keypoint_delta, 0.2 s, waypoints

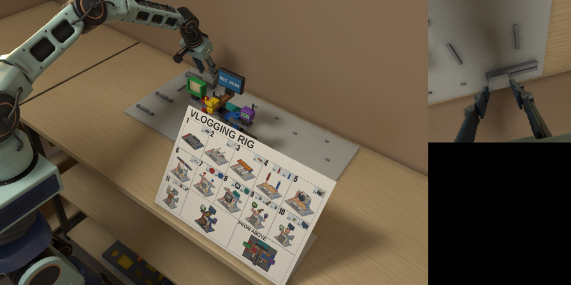R 18 837 1277, 28 89 36, -80 1 60, 51. Base. Camera 912, 3 69 73, 100 -5 0

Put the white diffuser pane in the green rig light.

R500500500492500506508500494 B500500500
